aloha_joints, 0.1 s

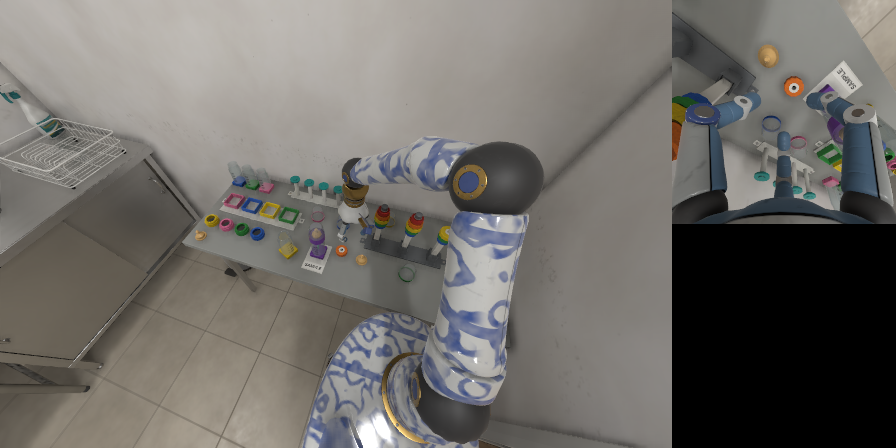R joints -10 34 33 103 -23 51 -48, 438 261 965, -1 -1 -100, -20 98 -1, 59, tips 0 -38 146, 32 19 147, -32 19 146. Torso joints 577. Base. Camera 10 174 1592, 56 19 -80, 32 -95 0
[-0.168, 0.597, 0.575, 1.791, -0.405, 0.888, -0.842, 0.41, 0.000, -0.038, 0.146, 0.032, 0.019, 0.147, -0.032, 0.019, 0.146, 0.577, 0.000, 0.000, 0.000]

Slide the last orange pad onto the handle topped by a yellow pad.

[-0.239, 0.716, 0.543, 1.767, -0.486, 0.798, -0.839, 0.42, 0.000, -0.038, 0.146, 0.032, 0.018, 0.147, -0.033, 0.019, 0.146, 0.576, 0.000, 0.000, 0.000]
